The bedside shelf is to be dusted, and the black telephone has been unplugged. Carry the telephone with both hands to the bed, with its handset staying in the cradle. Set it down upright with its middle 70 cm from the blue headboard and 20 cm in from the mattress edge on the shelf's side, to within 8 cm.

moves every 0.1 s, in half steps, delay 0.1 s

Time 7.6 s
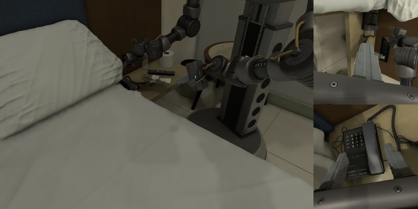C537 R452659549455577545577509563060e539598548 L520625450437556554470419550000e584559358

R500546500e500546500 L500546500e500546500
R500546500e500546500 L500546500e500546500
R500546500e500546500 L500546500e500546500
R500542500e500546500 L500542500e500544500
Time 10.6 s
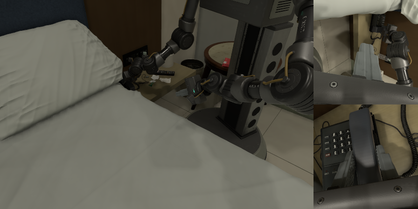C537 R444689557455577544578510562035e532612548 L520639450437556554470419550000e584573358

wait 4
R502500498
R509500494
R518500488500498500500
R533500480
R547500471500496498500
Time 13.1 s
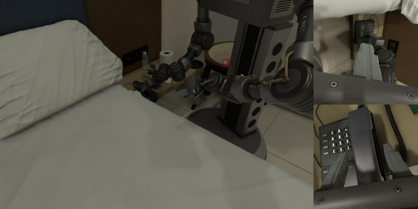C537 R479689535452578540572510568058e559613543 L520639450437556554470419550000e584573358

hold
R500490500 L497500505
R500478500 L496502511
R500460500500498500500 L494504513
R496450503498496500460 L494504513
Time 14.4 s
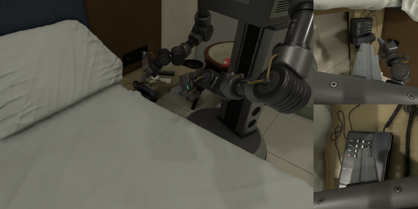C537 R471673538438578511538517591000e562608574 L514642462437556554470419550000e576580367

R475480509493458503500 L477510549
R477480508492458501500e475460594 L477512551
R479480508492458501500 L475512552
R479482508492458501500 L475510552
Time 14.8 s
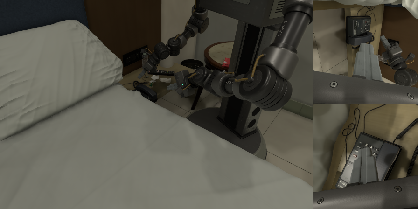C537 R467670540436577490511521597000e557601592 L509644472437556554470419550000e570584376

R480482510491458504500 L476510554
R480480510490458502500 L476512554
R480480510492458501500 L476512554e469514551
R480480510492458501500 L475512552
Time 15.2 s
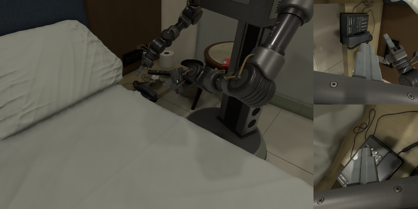C537 R463666541441574469483526595000e547591606 L505647482437556554470418550000e564588385

R480480510492460501500 L475510552
R480478512493460503500 L475510550
R482478512493458503500 L477510549
R484480511493458503500 L480512547
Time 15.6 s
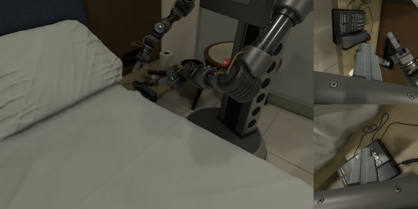C537 R459662543450571451458530586000e536582614 L500649492437556554470419550000e560590395

R482480512492458501500 L482510542
R482480512492458501500 L481508538
R484480511493458503500 L484506534
R486480511494460503500 L486506531
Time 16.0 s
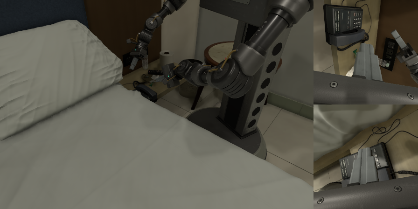C537 R456658546466568435435533569000e524574618 L496651500437556554470419550000e557592403

R486480511494462503500 L489506527
R486482511494466501500 L490504522
R489486508494470501500 L493504516
R491488508496476501500 L494502513
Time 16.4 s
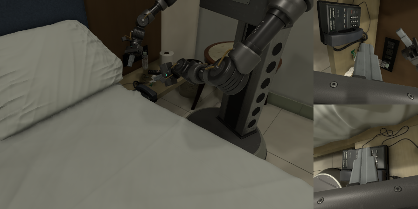C537 R453655548481565426421534551000e514570617 L494652505437556554470419550000e556593408

R495490505498482500500 L494502511e490496514
R495492505498486500500 L494502511
R496494503498490500500 L495502507
hold
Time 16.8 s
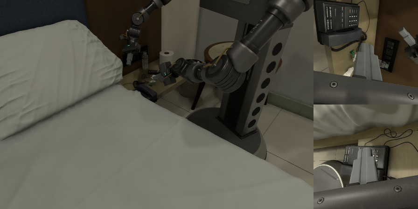C537 R452653549488563423416535542000e509568615 L493652507437556554470419550000e555592411

hold
hold
hold
R500504500 L502502500
R500512500e504516499 L502512500e500512498
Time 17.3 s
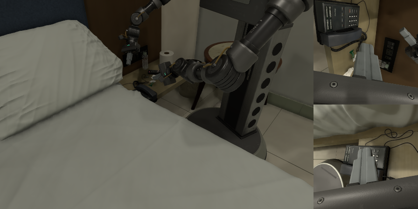C537 R452653549489563423416535541000e508568615 L493652507437556554470419550000e555592411

R500526500e504530501 L500526500e500526498
R500540500e504544501 L500540500e500542498
R500552500e500550498 L498550500e500548502
R500558500e499554496 L500558500e503552504
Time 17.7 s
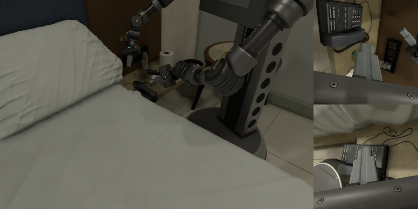C537 R452659549489563423416535541000e509576615 L493658507437556554470419550000e555599411

R500556500e499554496 L500558500e503552504
R500552500e500552498 L502554500e502550502
R500548500e500548500 L500548500e502548500
R500548500e500546500 L500546500e500548500
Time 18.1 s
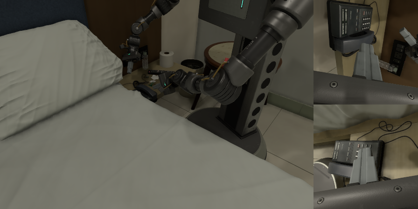C537 R452670549489563423416535541000e508586614 L493669507437556554470419550000e555609411

R500546500e500546502 L500546500e500548498
R500546500e502546502 L500546500e500546498
R500546500e502548502 L500546500e500546498
R500548500e500548500 L500548500e500548500
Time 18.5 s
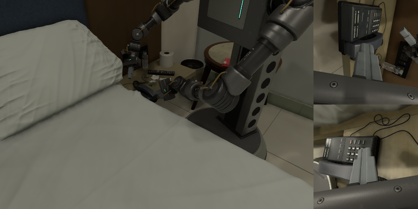C537 R452679549489563423416535541000e508595614 L493678507437556554470419550000e555619411

R500546500e500546502 L500546500e500548498
R500542500e501544504 L500542500e499546496
R500532500e503536507 L500530500e497540493
R500516500 L500516500
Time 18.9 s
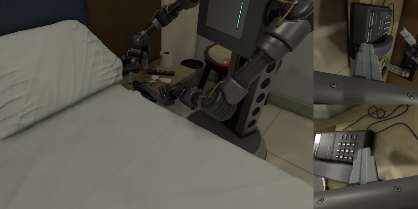C537 R452688549489563423416535541000e509604615 L493687507437556554470419550000e555627411

hold
hold
hold
hold
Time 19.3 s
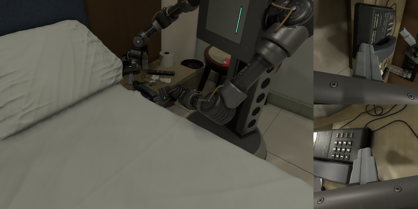C537 R452689549489563423416535541000e509604615 L493688507437556554470419550000e555628411

hold
R502508498 L498508502
R503518495500500502500 L493516505
R505532493 L488528510500502500500
R505538493 L485532515
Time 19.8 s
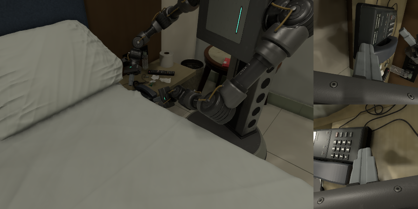C537 R453691548488563423415534541000e509606614 L492690508437556554470419550000e555629413

R508534488 L485530517
R512524486 L483520517
R515514483 L483512516
R519506482 L481504518
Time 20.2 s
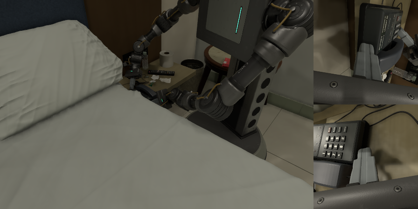C537 R454697546488563423415534541000e509610611 L488695511437556554471419550000e554630420

R519502484 L485502517
R521502480 L483500519
hold
hold
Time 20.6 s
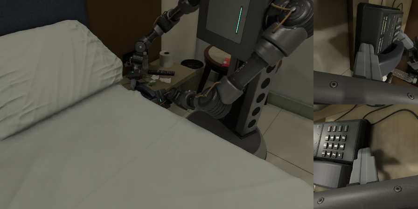C537 R455697546486565425415531543000e511610612 L487696512437557554470419550000e554630421

R522504477
R522504477493496495500
hold
hold
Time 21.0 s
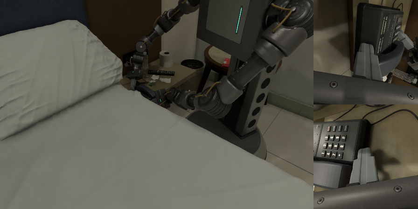C537 R455697546485565425415530543000e511610612 L487696512437557554470419550000e554630421

R524496475 L485492519
R524486475 L487484517
R527470470 L490468514
R525456471 L494452511
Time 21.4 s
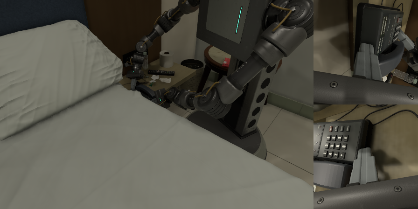C537 R456696545485565425415531543000e512608614 L487695512438557553469420551000e553629419

R529450470 L495446507
R527452472 L493448507
R527462472 L494456509
R524472475 L492466514
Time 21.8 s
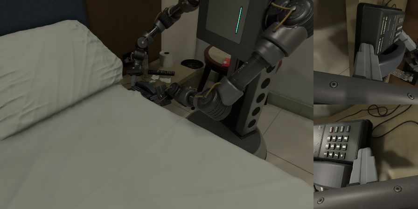C537 R457687543485565425415531544000e513603618 L489687510438558553469420551000e552627414

R522484477e506504501 L490478514
hold
hold
hold
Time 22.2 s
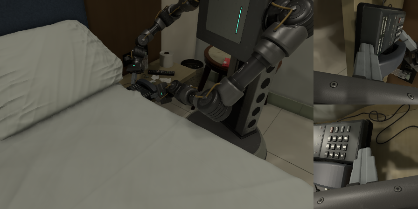C537 R458684543485565425415531543000e514602619 L489684509438558553469420551000e552627413

hold
hold
R522490477 L492482514
R525478473 L495470507
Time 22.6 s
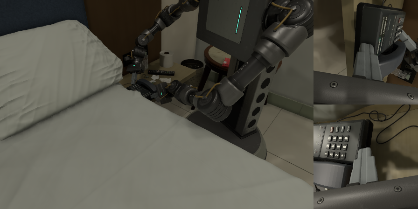C537 R458684542485565425415531543000e514602619 L489684509438558553469420551000e552627412

R530464466 L500456500e488486482
R535454461493494495500 L505444495e489482474
R542440453 L512430488e491478463
R547426446493492493500 L517418483505500503500e494476456
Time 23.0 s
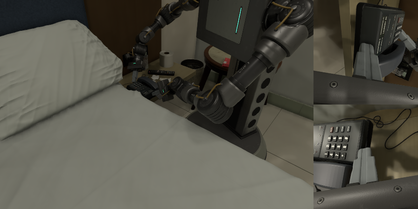C537 R461676538486564425415532543000e514598622 L492675506438558553469420551000e551624405

R552412441 L521404474e492472449
R555404437493492493500 L525396471e492468447
R559400434491492494500 L526392466e491462445
R558398430 L525392463504500501500e490456447
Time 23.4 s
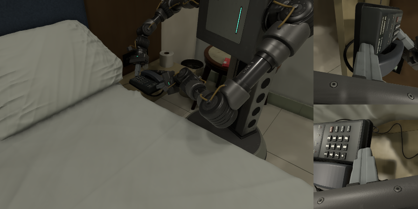C537 R468659529488564424415533541000e513588626 L499657498437557553470420551000e550617393

R556404420491490496500 L524398455504498501500e489450443
R554410410 L522406445e488438439
R552422397491490494500 L519420429e496430427
R547434385 L515434418504498501500e509426419
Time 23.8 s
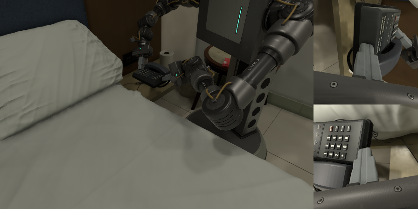C537 R475643516490564424414534539000e508586624 L506639485437557552469419550000e550605379

R542450376493490495500 L511452408
R536462369493490495500 L506466401502498502500
R531478364 L502482396502498502500
R528486360493492495500 L498492394502496502500
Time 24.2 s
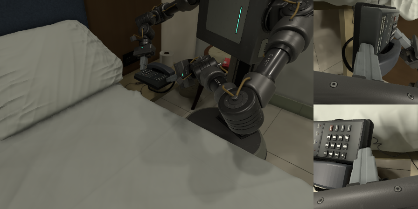C537 R478637495492564423414534537000e496603607 L510633464436557551468420550000e560594361

R526492361493492497500 L496496395
R526492361 L496498395e603468433
R526494361493492495500 L496498395505498503500e603464442
R526492361493490495500 L498498393505496503500
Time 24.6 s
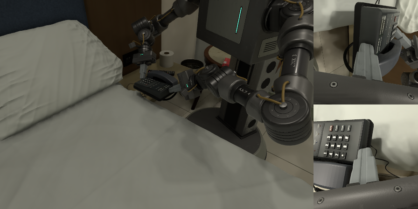C537 R480636471493564423413534536000e485615581 L512632441435557550467420549000e582587346

R527492363 L496498395
R527492363493492497500 L496496395502498502500
R527494363 L496496395502498502500
R527494365493492497500 L497496397503498504500
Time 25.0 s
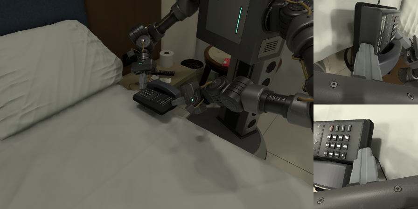C537 R481636448495564423412534534000e481620556 L514633418434557548465420548000e602578339

R528492368 L497496401503498504500
R527492375 L497498407503498504500
R525498387493494495500 L495504420e534482498
R524506404 L492510436e520488498
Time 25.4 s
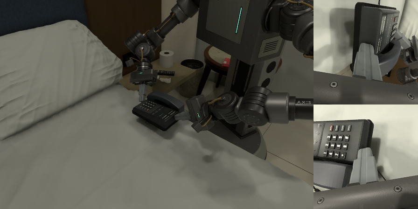C537 R482637427496564423412534533000e481621536 L516633398433557547465419547000e616573337

R522516424495494495500 L492518457501500504500
R522522443 L489526474
R522528457 L490532488501500504500
R522530467e530526486 L487534498
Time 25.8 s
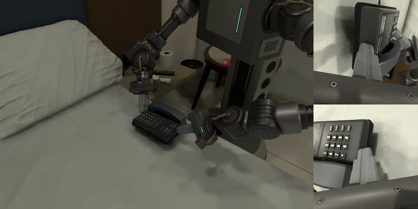C537 R483642417496564423412534532000e485623528 L517638388432557547464419547000e619573338

R520528476 L487532507
R521522482 L486524513
R519508484 L487512515
L487502517
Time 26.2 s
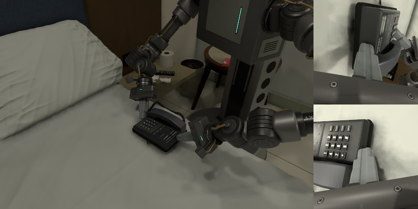C537 R483647416496563423412534532000e487626528 L517644387432557546464419547000e618575338

R520502486495494497500
hold
hold
hold
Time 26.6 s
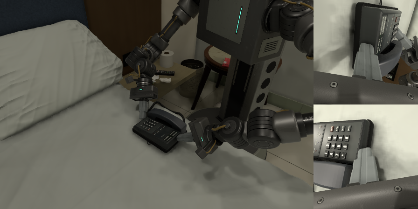C537 R483647416497563422411534532000e488626529 L517644387432557546464419547000e618575338

R518502488 L485496515
R513502493 L490496510
R506502499 L499496504
R497500507 L507496497
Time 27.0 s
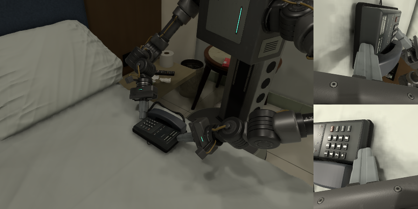C537 R483647416497562422411535531000e487626529 L518644387432557547465419547000e619575338

R487498515 L516494489
R480488522 L525484481
R479474526 L528474478
R481458530 L530458476
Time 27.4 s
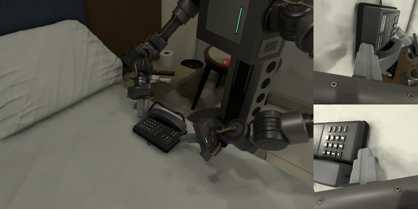C537 R480645419499562421411536529000e485624532 L522641384432556547466419547000e624573338

R482444534500500500540 L532446476500500500540
R483428538500500500540 L537432471500500500540
R484420544500500500540 L541424470500500500540
R487422541500500500540 L538422472500500500540
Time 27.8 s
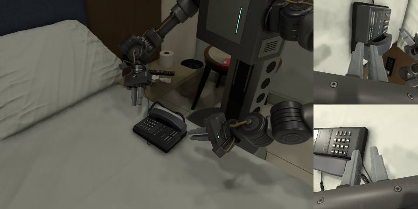C537 R477632427499562421411536529031e478617536 L529629378432556547466419547024e634565339

R491428536500500500540e450438524 L534428477500500500540
R495438529500500500540e448432526 L527440481500500500540
R499450525502498500540e454434525 L521452484502500500540
R499464518502498498536e470454516 L516464489502502500540
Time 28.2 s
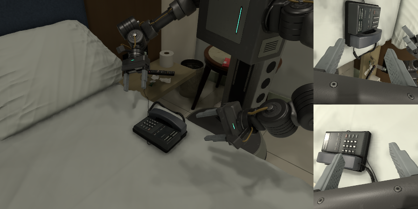C537 R475620433499562421411536530088e468606541 L534617374432556547465418546081e643560341

R500476512 L511476494500502500529
R501488506500500500500 L506486497
R500494502
hold
